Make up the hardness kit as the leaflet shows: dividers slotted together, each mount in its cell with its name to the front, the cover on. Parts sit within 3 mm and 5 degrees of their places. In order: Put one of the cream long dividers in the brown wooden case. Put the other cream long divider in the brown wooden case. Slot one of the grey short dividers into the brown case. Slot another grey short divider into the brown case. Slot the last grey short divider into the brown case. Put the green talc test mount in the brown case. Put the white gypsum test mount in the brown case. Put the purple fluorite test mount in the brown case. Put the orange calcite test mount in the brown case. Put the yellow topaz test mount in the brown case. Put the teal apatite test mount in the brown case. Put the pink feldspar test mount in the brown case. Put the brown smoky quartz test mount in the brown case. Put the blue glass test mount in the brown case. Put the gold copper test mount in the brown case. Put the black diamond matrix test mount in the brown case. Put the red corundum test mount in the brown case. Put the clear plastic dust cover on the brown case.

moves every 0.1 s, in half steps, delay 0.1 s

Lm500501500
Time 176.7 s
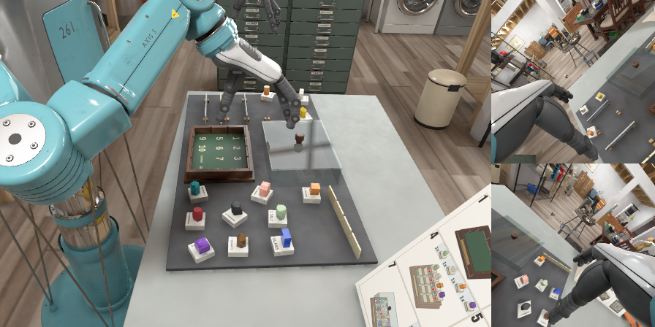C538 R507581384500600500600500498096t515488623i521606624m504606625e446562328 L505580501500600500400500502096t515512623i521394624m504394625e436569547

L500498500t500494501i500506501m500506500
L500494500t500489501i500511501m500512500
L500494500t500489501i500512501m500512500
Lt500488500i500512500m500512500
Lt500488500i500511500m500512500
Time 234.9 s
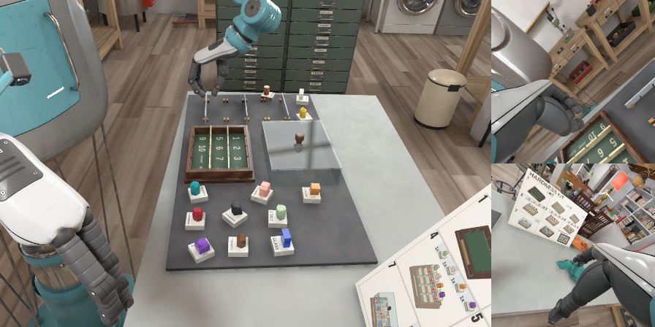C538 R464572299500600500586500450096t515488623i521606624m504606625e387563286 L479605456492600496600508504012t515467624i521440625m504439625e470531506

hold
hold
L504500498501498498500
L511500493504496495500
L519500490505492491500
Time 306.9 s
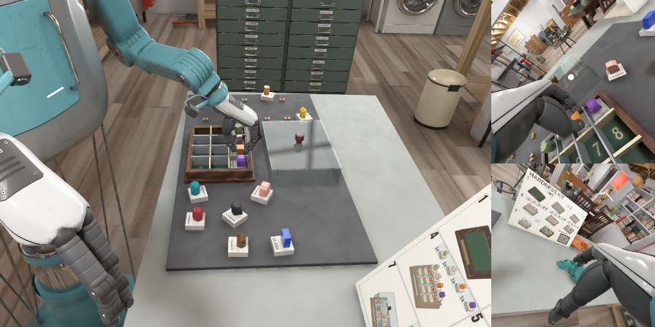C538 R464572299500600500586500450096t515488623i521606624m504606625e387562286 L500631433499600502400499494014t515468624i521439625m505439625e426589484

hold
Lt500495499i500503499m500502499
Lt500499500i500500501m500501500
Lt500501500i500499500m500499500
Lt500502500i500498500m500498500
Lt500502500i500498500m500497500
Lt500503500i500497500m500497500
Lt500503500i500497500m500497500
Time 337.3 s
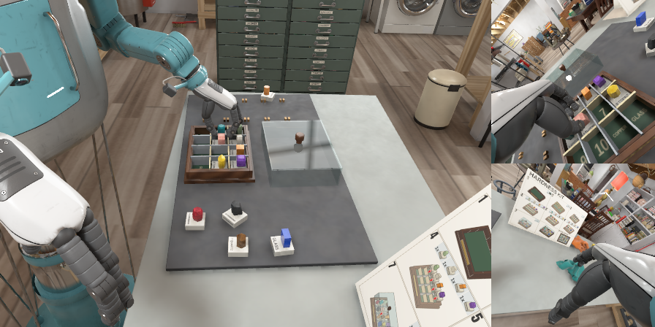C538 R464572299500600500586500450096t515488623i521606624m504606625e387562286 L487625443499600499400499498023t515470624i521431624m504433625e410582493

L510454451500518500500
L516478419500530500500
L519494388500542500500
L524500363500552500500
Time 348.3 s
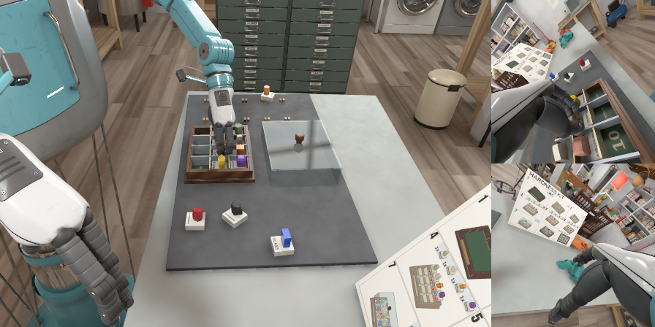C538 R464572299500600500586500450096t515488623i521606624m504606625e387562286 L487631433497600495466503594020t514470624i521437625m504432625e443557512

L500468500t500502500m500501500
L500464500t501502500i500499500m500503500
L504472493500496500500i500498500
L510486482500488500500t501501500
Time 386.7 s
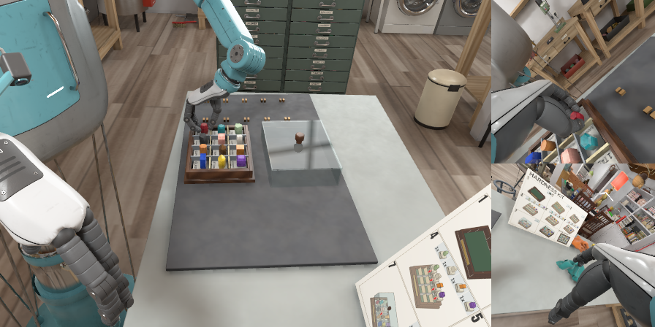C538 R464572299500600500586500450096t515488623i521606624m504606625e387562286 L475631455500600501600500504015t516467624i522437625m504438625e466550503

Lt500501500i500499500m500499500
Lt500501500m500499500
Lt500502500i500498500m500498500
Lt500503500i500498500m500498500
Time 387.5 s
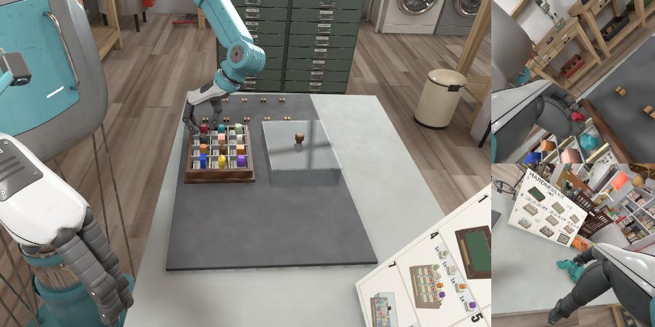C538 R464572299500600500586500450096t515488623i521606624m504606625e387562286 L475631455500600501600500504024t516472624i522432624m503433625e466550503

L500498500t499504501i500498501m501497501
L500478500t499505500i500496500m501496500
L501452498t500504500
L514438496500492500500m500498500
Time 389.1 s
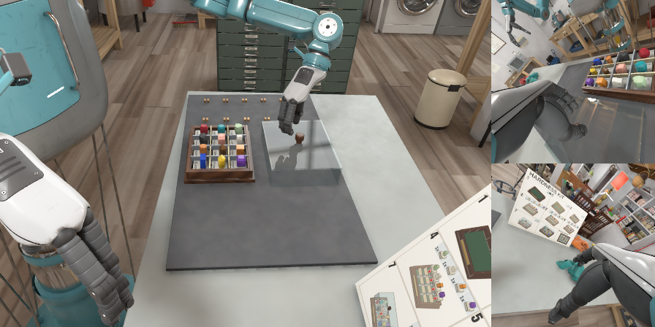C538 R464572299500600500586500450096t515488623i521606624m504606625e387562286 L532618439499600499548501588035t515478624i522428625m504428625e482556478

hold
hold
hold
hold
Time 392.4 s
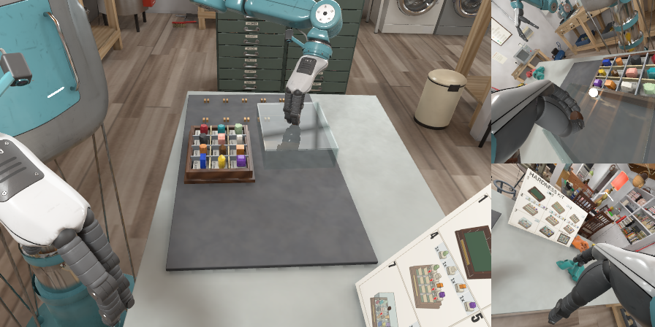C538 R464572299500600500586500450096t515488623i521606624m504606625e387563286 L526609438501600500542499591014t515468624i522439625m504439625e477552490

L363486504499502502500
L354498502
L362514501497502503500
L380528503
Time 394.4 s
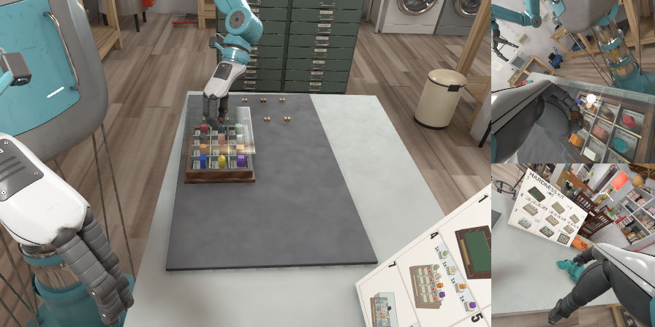C538 R464572299500600500586500450096t515488623i521606624m504606625e387562286 L486617439501600498543501590014t515467624i522439625m504439625e464533510

L500506500
hold
hold
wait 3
L500504500
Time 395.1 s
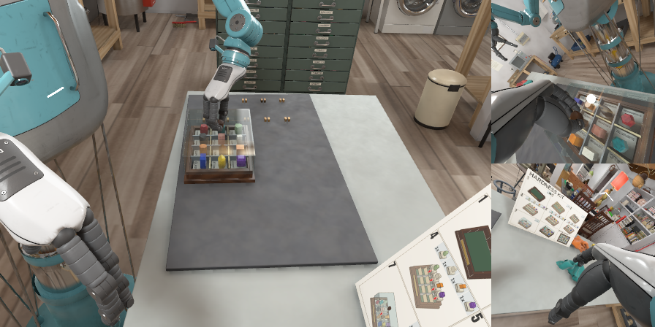C538 R464572299500600500586500450096t515488623i521606624m504606625e387562286 L486618439502600498543501590014t515467624i522439625m504439625e464534510

L500510500
L500514500
L500514500
L500512500
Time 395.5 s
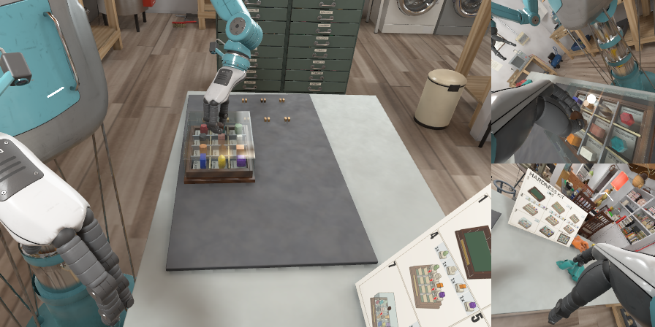C538 R464572299500600500586500450096t515488623i521606624m504606625e387562286 L486620439501600498543501590014t515467624i522439625m504439625e463536510

L500508500
L500504500
L500502500
hold
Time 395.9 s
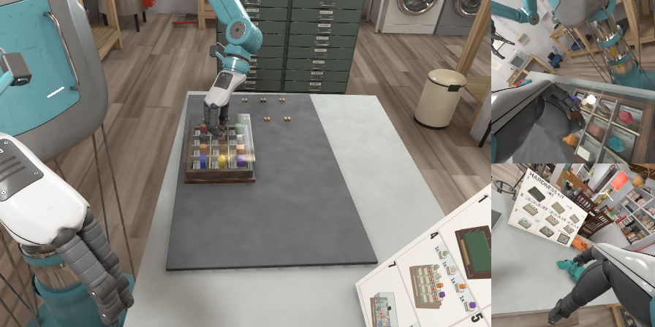C538 R464572299500600500586500450096t515488623i521606624m504606625e387562286 L486622439502600498543501590014t516468624i522439625m504439625e463538509

hold
hold
Lt503484494
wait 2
L500502500t501492498i499506498m500503499
Lt500500501i500501500m500500501
Lt500501500i500499500m500499500
Lt500501500i500498500m500498500
Lt500501500i500498500m500497500
Lt500502500i500497500m500497500
Lt500509500i500491500m500491500
hold
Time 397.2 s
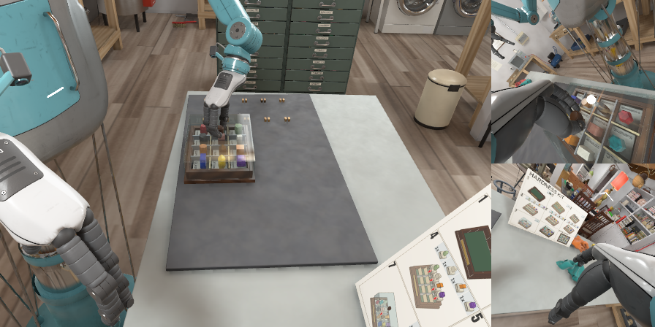C538 R464572299500600500586500450096t515488623i521606624m504606625e387562286 L486622439502600498543501590020t515470624i522436625m504436626e463538509

hold
Li499498500
hold
hold
L500498500
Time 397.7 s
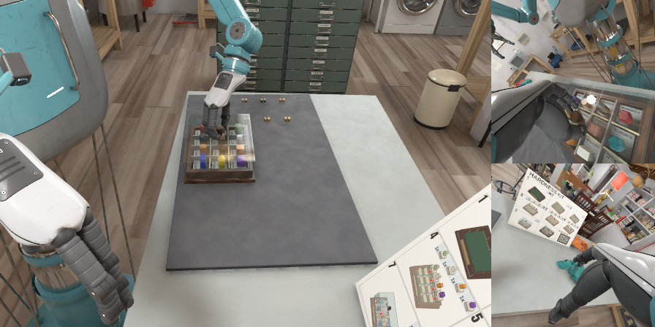C538 R464572299500600500586500450096t515488623i521606624m504606625e387562286 L486622439502600498543501590036t515479624i521428625m504428626e463538509

L500492500
L500482500t500505500i500495500m500494500
L500472500t500511500i500489500m500489500
L500462503t500513500i500487500m500487500
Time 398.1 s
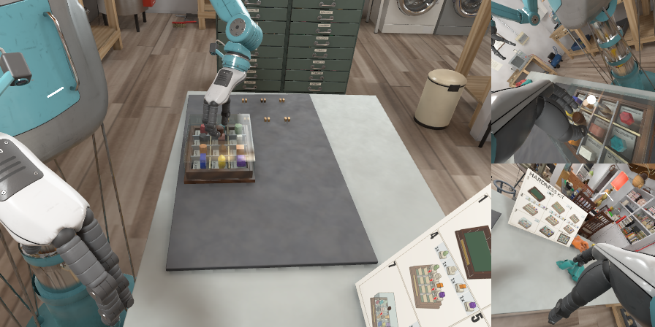C538 R464572299500600500586500450096t515488623i521606624m504606625e387562286 L486619439502600498543501590045t515483624i521423625m504423626e463535510

L501454508t500510500
L503448521
L507446535
L508446546
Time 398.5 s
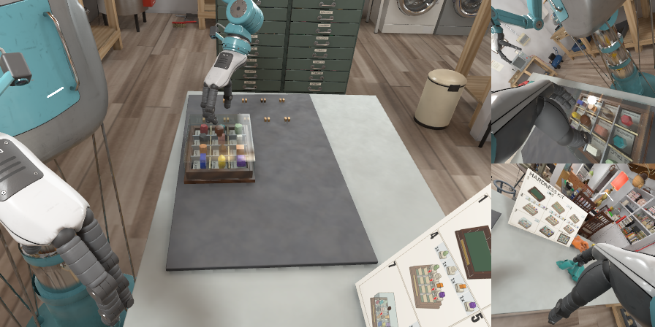C538 R464572299500600500586500450096t515488623i521606624m504606625e387562286 L487608443502600499543501590063t515492624i521414625m504414626e464520511

L508448552
L509452555
L507458553
L506466545
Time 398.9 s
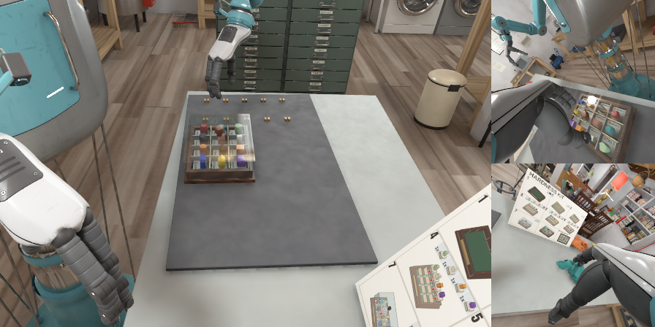C538 R464572299500600500586500450096t515488623i521606624m504606625e387562286 L488598454502600498543501590064t515493624i521414625m504414626e461504510

L505478531
L503488518500500500500
hold
hold
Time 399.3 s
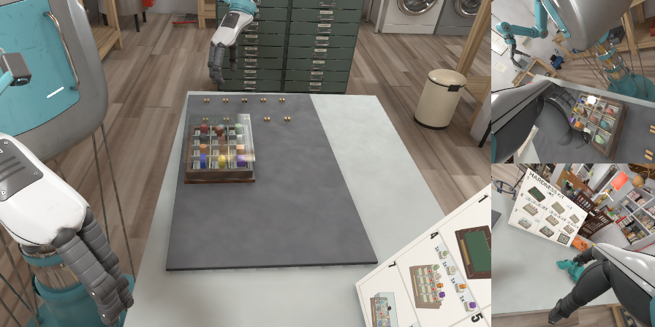C538 R464572299500600500586500450096t515488623i521606624m504606625e387562286 L489595459502600498543501590064t515493624i521414625m504414626e459500511

hold
hold
hold
hold
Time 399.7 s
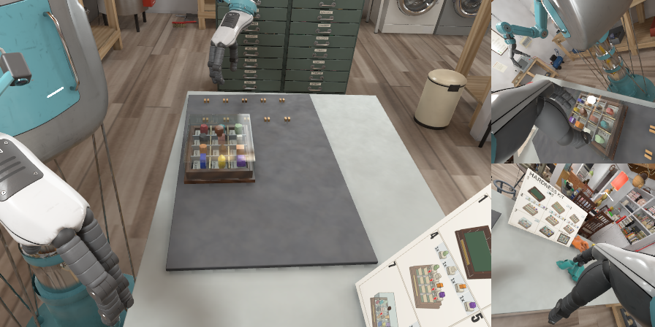C538 R464572299500600500586500450096t515488623i521606624m504606625e387562286 L489595459502600498543501590064t515493624i521414625m504414626e459500511

hold
hold
hold
hold
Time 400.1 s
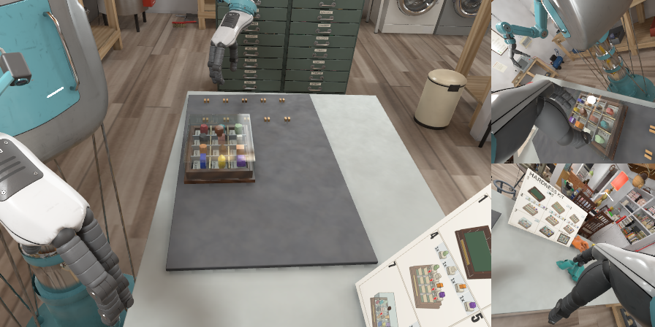C538 R464572299500600500586500450096t515488623i521606624m504606625e387562286 L489595459502600498543501590064t515493624i521414625m504414626e459500511

done
